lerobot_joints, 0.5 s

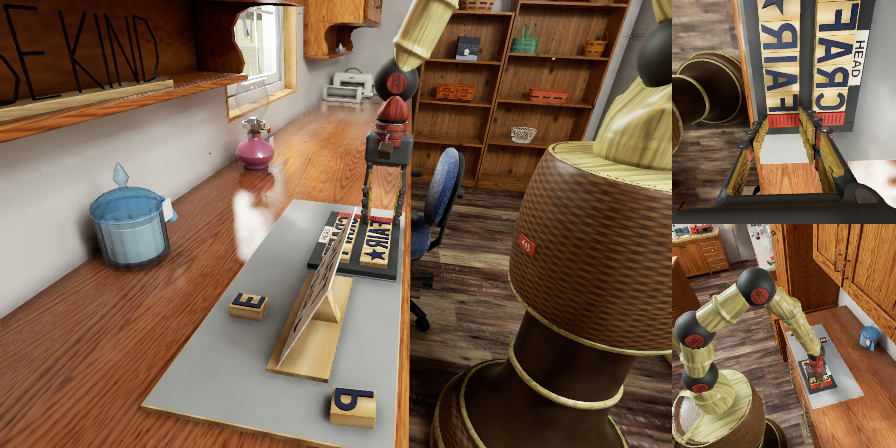R joints 10 20 37 102 0 21 94, 498 -84 46, 0 0 -100, 97 -23 0, 49. Torso joints 228. Camera 656 652 396, -7 -89 -45, -100 6 4
{"j1.pos": 10.1, "j2.pos": 19.6, "j3.pos": 37.1, "j4.pos": 101.8, "j5.pos": -0.5, "j6.pos": 21.4, "j7.pos": 93.9, "grip.pos": 37, "t1.pos": 228.2}

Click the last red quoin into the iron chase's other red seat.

{"j1.pos": 10.3, "j2.pos": 18.9, "j3.pos": 37.2, "j4.pos": 102.4, "j5.pos": 0.2, "j6.pos": 21.3, "j7.pos": 93.0, "grip.pos": 29, "t1.pos": 228.0}
